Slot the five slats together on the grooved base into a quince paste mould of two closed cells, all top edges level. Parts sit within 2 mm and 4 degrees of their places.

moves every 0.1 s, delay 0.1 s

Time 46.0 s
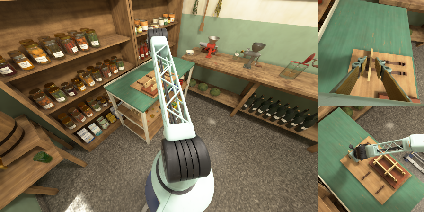C548 R506664575528588538580500440034e498553432

R500520500
R500519499
R500516499
R500512500500500500466
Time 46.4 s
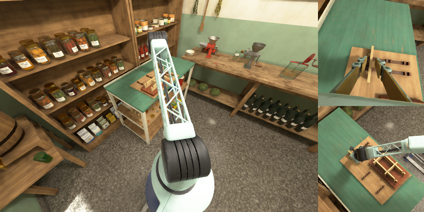C548 R506672575528588537580500440034e498557433

R500505500
R500501500
hold
hold
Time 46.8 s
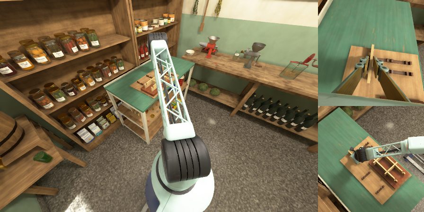C548 R506674575528588538580500440013e498559433

hold
hold
hold
R500490500
R500477500
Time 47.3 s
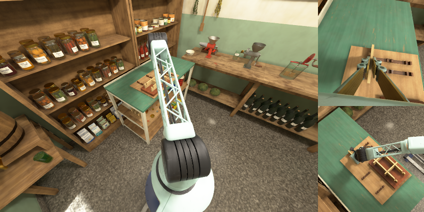C548 R506674575528588537580500440009e498559433

R499463497
R498457494
R495457482499499501500
R492461472499498501500
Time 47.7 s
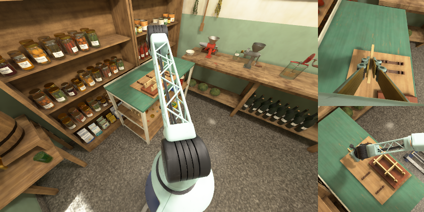C548 R505658573528588539580500441009e498549430

R490471463498493501500
R489482458496487501500
R489490454495483501500
R487495449494479502500
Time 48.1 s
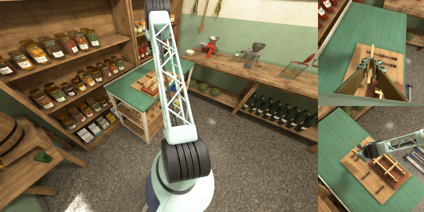C548 R500648556522588542588501453009e498522419

R486499446493476502500
R488500449493475502500
R489501454493476501500
R490501459494478501500
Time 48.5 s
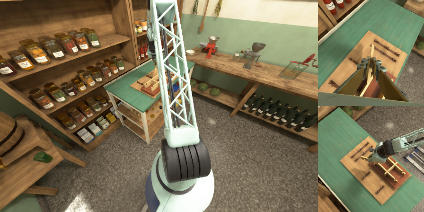C548 R494647534506590543599499487009e502501406

R490501463495479501500
R491500466496480501500
R491501468497480501500
R492501469498482501500
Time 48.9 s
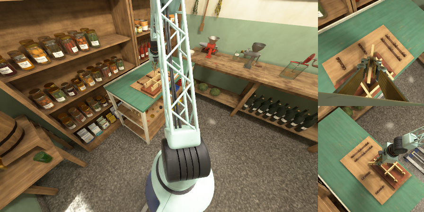C548 R489647518494591540598499518009e505491398

R492501471499483501500
R492500472499484501500
R492501473499484501500
R492501473499484502500
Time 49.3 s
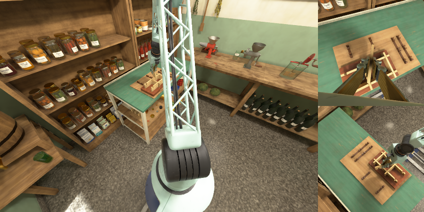C548 R486647505484591538591498541009e508485392

R491501472500484502500
R490500470500484502500
R490500468500484502500
R490501464500483503500
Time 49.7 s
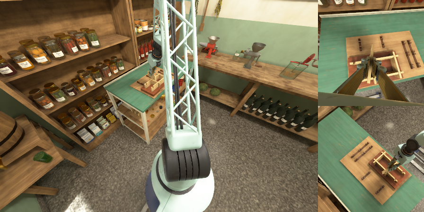C548 R482646492475590535579498561009e510480387

R489502461501482503500
R490504464501485503500
R491508472500488502500
R494512485498492502500
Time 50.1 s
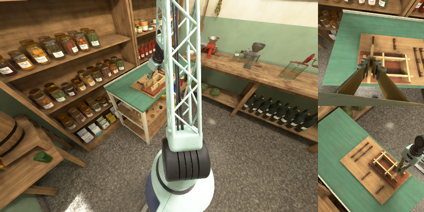C548 R478648476465588531564498577009e512476383

R497512495
R499509500
hold
hold
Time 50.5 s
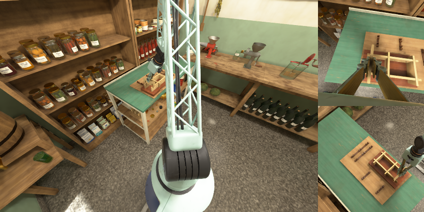C548 R476652473462588528560501580009e513478385

hold
hold
R500502501501500500500
R499504501
R499506501
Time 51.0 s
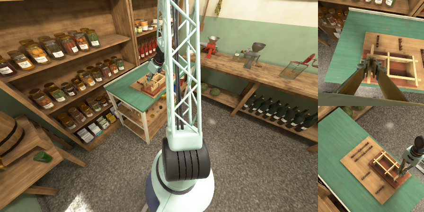C548 R476652474462588528560500580009e513478386

R500505500
R500505500
R500505500
R500506500
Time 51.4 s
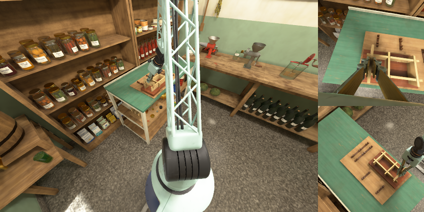C548 R476654474462588529560500580009e513480387

R500506500
R500505500
R500505500
R500505500
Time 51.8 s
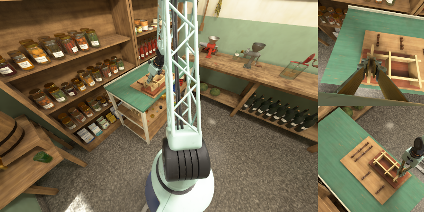C548 R476657474462588529560500580009e513481389

R500505500500500499500
R500505499
R500505499
R500506500
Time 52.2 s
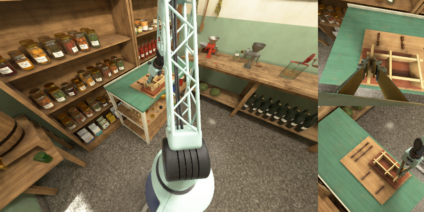C548 R476659474463588528560499580009e512483390

R500506500
R500506500
R500505500
R500505500
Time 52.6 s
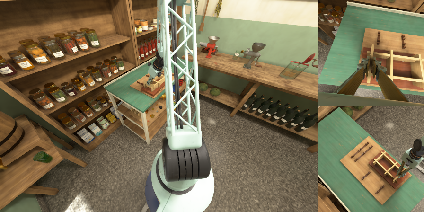C548 R476662474463589528560499580009e512484392

R500505500
R500505500
R500505500
R501505500
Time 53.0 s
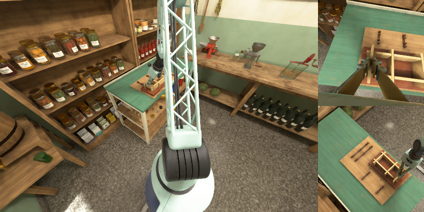C548 R476664474463589528560499580009e512486393

R501505500
R500506500
R500506500
R500506500
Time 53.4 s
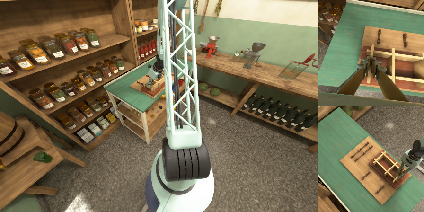C548 R476666474463588528560499580009e512487395

R500505500
hold
hold
R500500500500500500500
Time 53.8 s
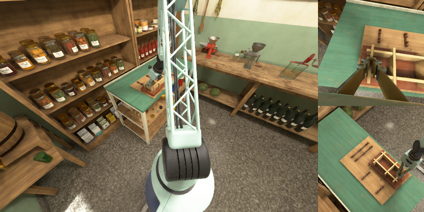C548 R476668474463588529560499580009e512488396

hold
hold
hold
R500500500500500500535
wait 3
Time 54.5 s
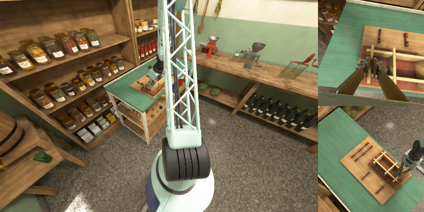C548 R476668474463588529560499580019e512488396

hold
hold
hold
R500492500
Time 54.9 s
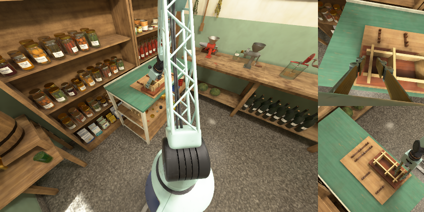C548 R476668474463588529560499580044e512488396

R500482500
R502469497
R505460495
R512455490
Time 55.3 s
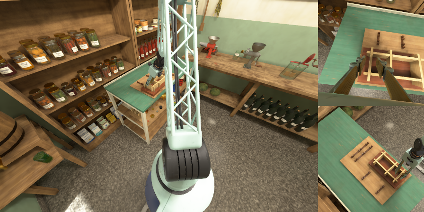C548 R477658473463588529560499580044e513483390

R519456486
R522462484
R520469485
R514479489
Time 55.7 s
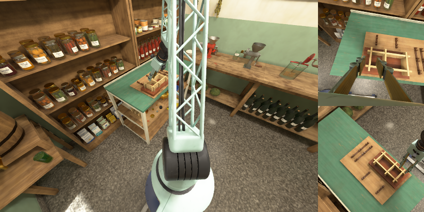C548 R485640467463588530560498580044e517470376

R510486493
R505494497
R502498499
R500500500
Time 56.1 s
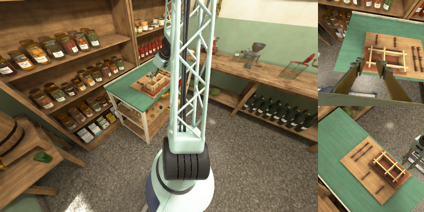C548 R488635465463588529560499580044e520466369

hold
hold
hold
hold
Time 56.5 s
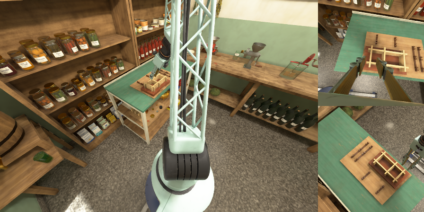C548 R488635464463588529560499580044e520466369

hold
hold
hold
hold
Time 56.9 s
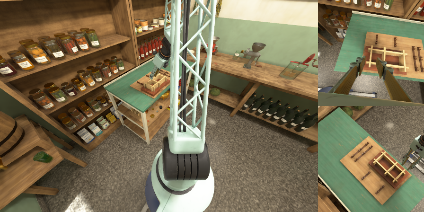C548 R488635465463588529560499580044e520466369

hold
hold
hold
hold
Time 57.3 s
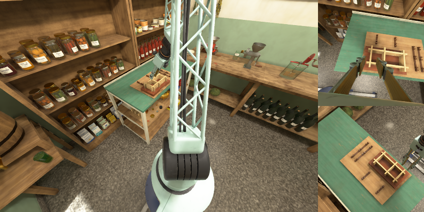C548 R488635465463588529560499580044e520466369

done
